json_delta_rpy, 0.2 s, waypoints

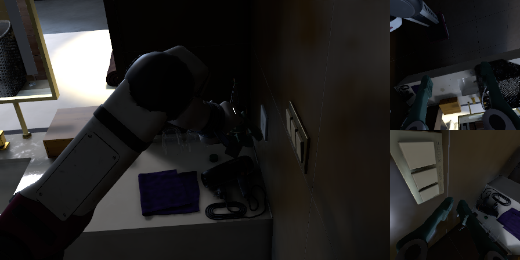R 422 -570 1251, 38 -69 -62, 14 70 -70, 10. L 270 288 1411, 0 0 -100, 0 100 0, 100. Camera -311 -460 1754, 84 1 -54, -3 -100 -7

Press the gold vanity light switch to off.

{"right": {"position": {"x": -24.2, "y": 47.6, "z": -1.4}, "rotation": {"roll": 3.9, "pitch": -0.2, "yaw": -3.4}, "grip": 0.67}, "left": {"position": {"x": 0.3, "y": -0.8, "z": 0.0}, "rotation": {"roll": 0.0, "pitch": -0.1, "yaw": 0.0}}}
